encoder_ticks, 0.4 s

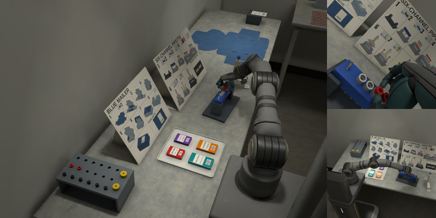R joints 74 64 -2 49 45 62 -88, 311 -526 109, 4 3 -100, 99 -12 3, 8, tips 15 24 91, 15 53 92, 5 38 53. Torso joints 573. Base. Camera 104 736 991, 30 -72 -63, -92 -40 2
2894,2774,2020,2601,2562,2749,1050,8,15,24,91,15,53,92,5,38,53,573,0,0,2048

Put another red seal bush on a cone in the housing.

2863,2636,2025,2766,2556,2724,1039,12,15,22,91,14,56,91,5,36,62,573,0,0,2048
